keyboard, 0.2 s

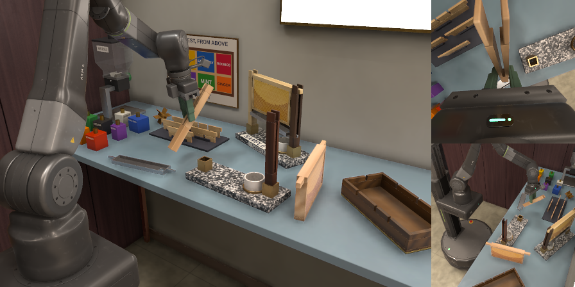R -93 403 1140, 13 99 9, 55 0 -84, 23. Camera 563, -1 40 92, 100 2 0

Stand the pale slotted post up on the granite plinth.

> d8 r12 s12 i2 e12 l5 x23
